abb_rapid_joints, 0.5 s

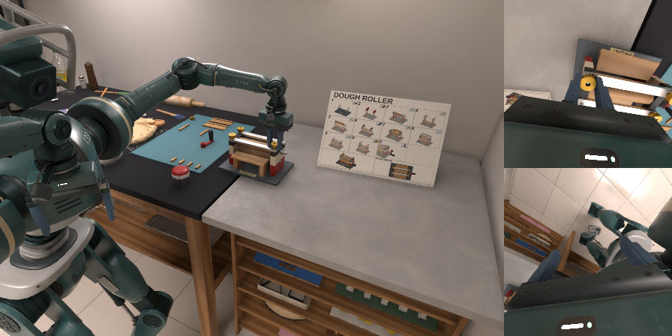R joints 152 40 -104 140 -37 77 -36, 199 -120 1133, 0 -1 -100, -84 -54 1, 110. L joints -57 130 44 63 -63 83 -106, 533 465 1040, 0 0 -100, -95 32 0, 25. Torso joints 402. Base. Camera 637 -556 1573, -15 84 -52, 98 18 0
T_ROB_R: MoveAbsJ [152.4,40.0,-104.5,139.8,-37.3,76.6,-35.9], vmax, fine, tool0;
T_ROB_R: g_MoveTo 110.0;
T_ROB_L: MoveAbsJ [-57.5,129.7,43.8,62.7,-62.9,82.5,-106.2], vmax, fine, tool0;
T_ROB_L: g_MoveTo 25.1;
Set_torso [402.4];
Set_base [0.0,0.0,0.0];

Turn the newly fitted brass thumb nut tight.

T_ROB_R: MoveAbsJ [152.5,40.0,-104.4,139.7,-37.2,76.6,-35.9], vmax, fine, tool0;
T_ROB_L: MoveAbsJ [-58.3,129.0,45.8,62.8,-64.3,83.3,-156.6], vmax, fine, tool0;
T_ROB_L: g_MoveTo 0.0;
Set_base [0.0,0.1,0.0];
